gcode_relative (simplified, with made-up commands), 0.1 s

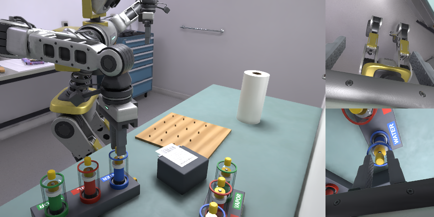R 222 -607 141, 0 0 -100, -53 85 0, 24. L 254 115 287, 0 0 -100, 0 -100 0, 110. Base. Camera 311 -1145 476, 2 92 -39, 100 0 5

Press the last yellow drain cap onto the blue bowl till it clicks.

T1 G91 G1 X0.0 Y0.0 Z0.0 A0.0 B0.0 C0.0 S28.8
